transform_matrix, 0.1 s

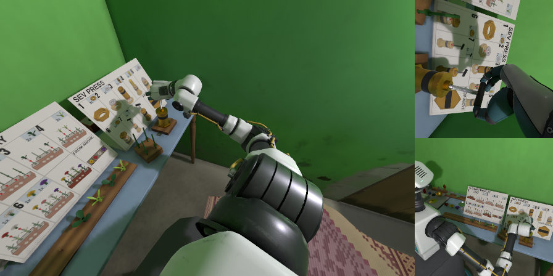R 582 -454 211, 68 -49 -55, 61 79 5, 45, tips 15 18 124, 24 85 125, 7 72 125, -10 43 56, -22 42 51. Base. Head -56 47. Camera 76 -54 624, 33 -57 -75, -83 -56 7
matrix: -0.410 0.610 0.678 0.582 0.370 0.791 -0.487 -0.454 -0.834 0.051 -0.550 0.211; gripper: 0.045; thumb: 0.015 0.018 0.124; index: 0.024 0.085 0.125; middle: 0.007 0.072 0.125; ring: -0.010 0.043 0.056; little: -0.022 0.042 0.051
base: 0.000 0.000 0.000
head: -0.979 0.821

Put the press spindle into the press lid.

matrix: -0.410 0.610 0.678 0.582 0.370 0.791 -0.487 -0.454 -0.833 0.051 -0.550 0.207; gripper: 0.031; thumb: 0.017 0.036 0.120; index: 0.022 0.067 0.123; middle: 0.007 0.073 0.125; little: -0.021 0.041 0.051
